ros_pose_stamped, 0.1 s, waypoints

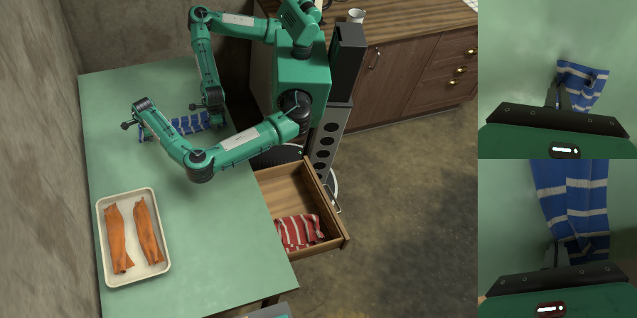R 393 81 813, 4 -11 -99, 30 -95 12, 5. L 659 162 814, 3 -12 -99, 31 -94 12, 6. Base. Camera 278 1251 2139, 0 -60 -80, -100 -3 2
right_pose: {position: {x: 0.3933, y: 0.0813, z: 0.8135}, orientation: {x: 0.987, y: 0.152, z: 0.009, w: 0.059}}
right_gripper: {position: 0.0049}
left_pose: {position: {x: 0.6593, y: 0.1622, z: 0.8136}, orientation: {x: 0.986, y: 0.157, z: 0.003, w: 0.060}}
left_gripper: {position: 0.0058}
base: {forward: 0.0000, left: 0.0000, turn_left: 0.000}

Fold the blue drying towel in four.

right_pose: {position: {x: 0.3942, y: 0.0786, z: 0.8116}, orientation: {x: 0.986, y: 0.152, z: 0.010, w: 0.063}}
right_gripper: {position: 0.0007}
left_pose: {position: {x: 0.6599, y: 0.1596, z: 0.8114}, orientation: {x: 0.985, y: 0.157, z: 0.004, w: 0.067}}
left_gripper: {position: 0.0008}
base: {forward: 0.0001, left: 0.0000, turn_left: -0.001}
